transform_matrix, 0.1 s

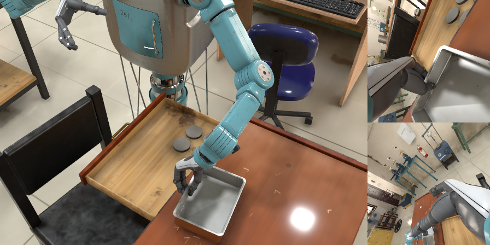R 455 118 539, 12 98 -14, 93 -16 -33, 96, tips 15 -12 123, 21 106 124, 4 106 125. L 503 445 119, 37 18 -91, -1 98 19, 0, tips 16 -41 123, 19 -54 124, 5 -51 124. Camera 1043 832 1110, -56 -40 -72, -56 83 -3
right matrix: 0.347 0.930 0.117 0.455 0.094 -0.159 0.983 0.118 0.933 -0.330 -0.143 0.539; gripper: 0.096; thumb: 0.015 -0.012 0.123; index: 0.021 0.106 0.124; middle: 0.004 0.106 0.125
left matrix: -0.927 -0.006 0.374 0.503 0.066 0.981 0.181 0.445 -0.368 0.192 -0.910 0.119; gripper: 0.000; thumb: 0.016 -0.041 0.123; index: 0.019 -0.054 0.124; middle: 0.005 -0.051 0.124

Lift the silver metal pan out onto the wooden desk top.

right matrix: 0.347 0.931 0.117 0.455 0.094 -0.159 0.983 0.117 0.933 -0.330 -0.143 0.539
left matrix: -0.927 -0.008 0.374 0.503 0.068 0.979 0.191 0.455 -0.368 0.202 -0.908 0.105; thumb: 0.018 -0.073 0.105; index: 0.020 -0.034 0.114; middle: 0.005 -0.040 0.118
